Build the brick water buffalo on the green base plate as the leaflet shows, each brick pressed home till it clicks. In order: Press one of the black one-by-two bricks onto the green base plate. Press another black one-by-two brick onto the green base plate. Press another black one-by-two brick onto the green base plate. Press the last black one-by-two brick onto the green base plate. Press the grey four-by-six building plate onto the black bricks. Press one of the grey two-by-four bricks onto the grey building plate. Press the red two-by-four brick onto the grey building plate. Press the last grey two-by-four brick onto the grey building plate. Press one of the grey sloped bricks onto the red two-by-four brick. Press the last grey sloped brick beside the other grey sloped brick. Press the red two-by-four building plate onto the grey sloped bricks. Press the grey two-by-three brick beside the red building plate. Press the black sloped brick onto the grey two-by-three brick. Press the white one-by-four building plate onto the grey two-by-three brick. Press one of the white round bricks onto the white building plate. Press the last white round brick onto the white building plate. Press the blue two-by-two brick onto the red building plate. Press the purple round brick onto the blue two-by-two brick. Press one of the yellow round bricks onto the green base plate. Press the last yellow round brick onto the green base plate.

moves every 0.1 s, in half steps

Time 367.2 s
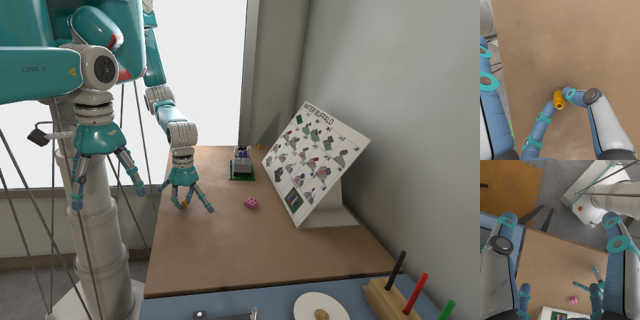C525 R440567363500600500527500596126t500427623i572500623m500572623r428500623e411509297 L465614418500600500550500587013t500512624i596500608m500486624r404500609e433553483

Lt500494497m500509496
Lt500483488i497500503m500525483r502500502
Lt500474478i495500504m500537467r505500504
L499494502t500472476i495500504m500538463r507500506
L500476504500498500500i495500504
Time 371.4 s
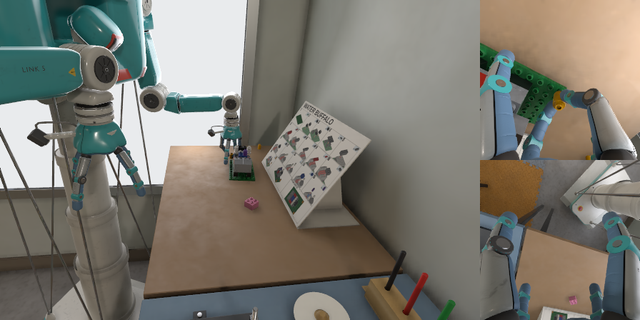C525 R440567363500600500527500596126t500427623i572500623m500572623r428500623e411508297 L496610501503600500403503523009t500509622i576500622m500487622r424500622e423556505

L494508499508500490500
L497506498507500492500
L498504499
L500502500
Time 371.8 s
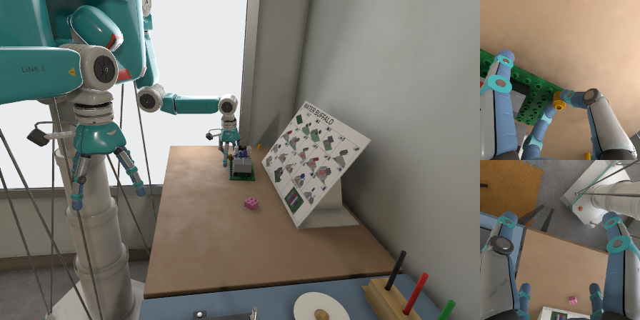C525 R440567363500600500527500596126t500427623i572500623m500572623r428500623e411508297 L496612501507600503403506523009t500509622i576500622m500487622r424500622e420556504

L502502501
L503500504
L503500504
L503500504498500503500
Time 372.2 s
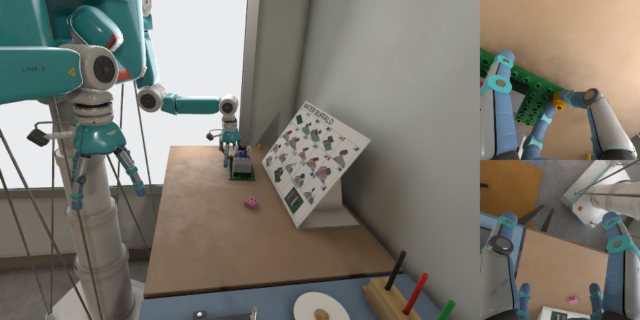C525 R440567363500600500527500596126t500427623i572500623m500572623r428500623e411508297 L496612501507600503403506523009t500509622i576500622m500488622r424500622e420556505

L502500501495500504500
L502500501494500506500
L500500500496500507500
hold
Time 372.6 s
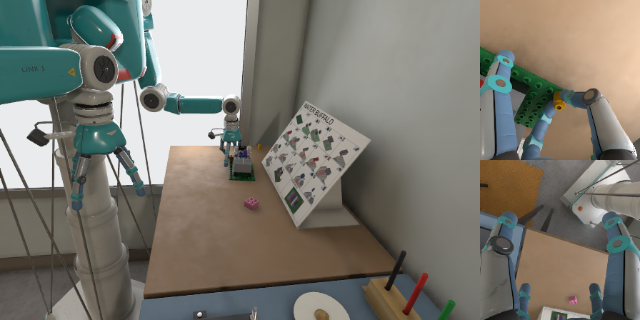C525 R440567363500600500527500596126t500427623i572500623m500572623r428500623e411508297 L497612501502600500403502523009t500509622i576500622m500488622r424500622e423556505

hold
hold
L500502500
L499506502499500502500
L500508500
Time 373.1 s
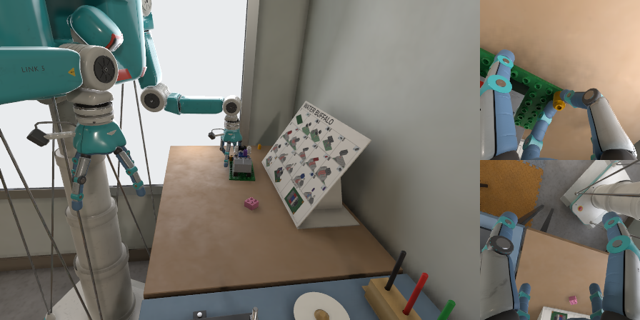C525 R440567363500600500527500596126t500427623i572500623m500572623r428500623e411508297 L497613501502600500403502523009t500509622i576500622m500488622r424500622e424556505

L500510500
hold
hold
L500504500
L498500499
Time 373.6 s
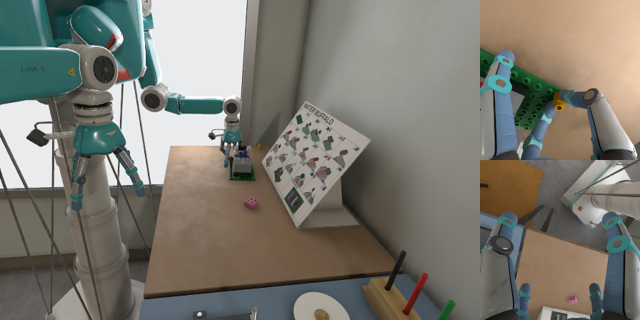C525 R440567363500600500527500596126t500427623i572500623m500572623r428500623e411508297 L497613501501600500403502523009t500510622i576500622m500488622r424500622e424556505

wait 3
Lt500486491m500524484
Lt500501500m500501500
Lt500501500m500499500
L497500501t500502500m500498500
Lt500503500m500497500
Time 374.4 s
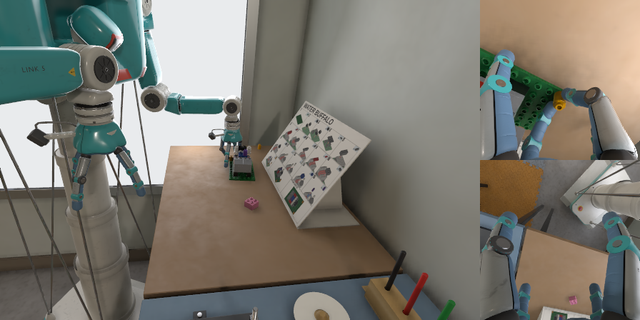C525 R440567363500600500527500596126t500427623i572500623m500572623r428500623e411508297 L497613501502600500403502523013t500512622i576500622m500486622r424500622e424556505

Lt500507500i506500497m500494500r494500497
Li512500494m500493501r488500493
Lt500505500i512500493m500492501r484500490
Lt500503501i511500493m500492502r489500493
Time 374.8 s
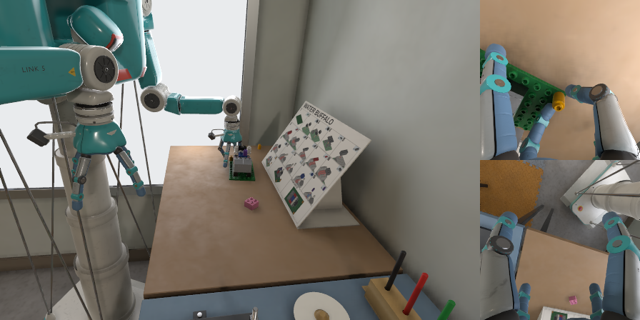C525 R440567363500600500527500596126t500427623i572500623m500572623r428500623e411508297 L496613501501600500403502523024t500519622i586500617m500481622r414500616e424556505

Lm500493502r491500493
L500488500i506500495m500494502r494500495
L500470500i503500497
L501454514i503500497m500501501
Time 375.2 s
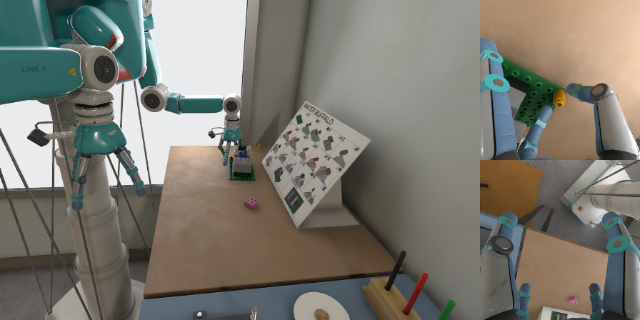C525 R440567363500600500527500596126t500427623i572500623m500572623r428500623e411508297 L496610501501600500403502523033t500521623i591500613m500475624r405500610e423556505

L506448538i504500497m500504500
L513456562i504500497r499500499
L520470580500498500500m500503499
L526484588500492500500i503500497
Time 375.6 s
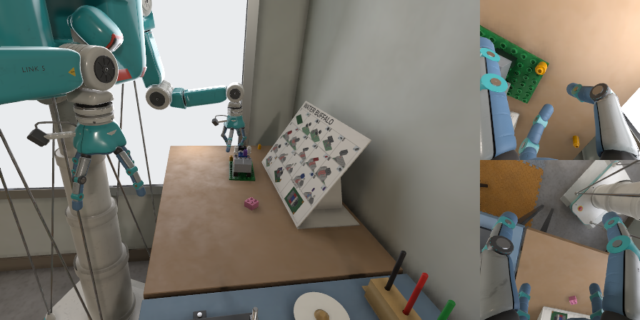C525 R440567363500600500527500596126t500427623i572500623m500572623r428500623e411508297 L499602513502600500402502522029t500521623i593500612m500478624r404500609e427554512

L534492590500488500500i503500497
L548498582500486500500i503500497
L564504570502484501500
L572508556502484501500
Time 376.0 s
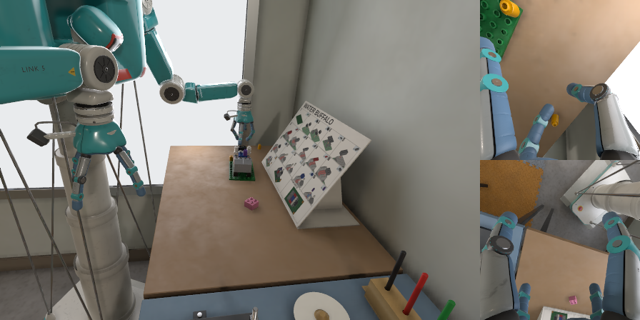C525 R440567363500600500527500596126t500427623i572500623m500572623r428500623e411508297 L510602531501600500401501512029t500521623i593500612m500479623r404500608e438549520

L572506543500486500500
L565498536500488500500
L553490532502490501500
L541492525502494501500
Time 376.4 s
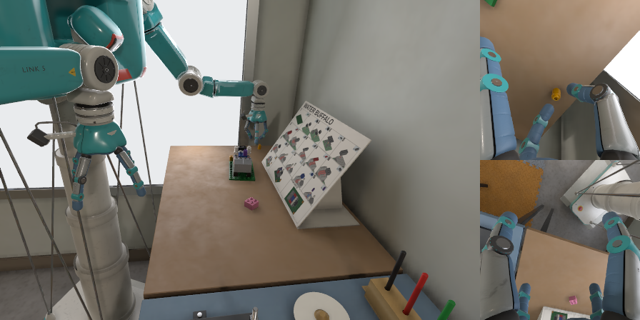C525 R440567363500600500527500596126t500427623i572500623m500572623r428500623e411508297 L524602539500600500400500502029t500521623i593500612m500479623r404500608e455540522

L527500517500496500500
L515506511
hold
hold
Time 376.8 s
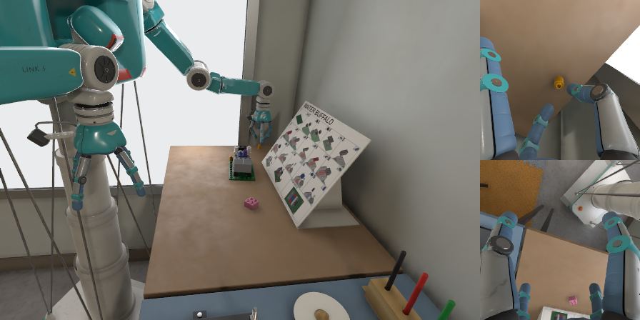C525 R440567363500600500527500596126t500427623i572500623m500572623r428500623e411508297 L529603542500600500400500500029t500521623i593500612m500479623r404500608e460536522

hold
hold
L497518496
L498538495
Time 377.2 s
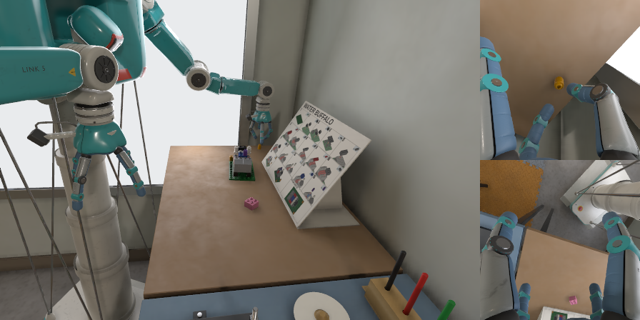C525 R440567363500600500527500596126t500427623i572500623m500572623r428500623e411508297 L528604542500600500400500501029t500521623i593500612m500479623r404500608e460536522

L499540497
L500532500
L497524501
L498516499
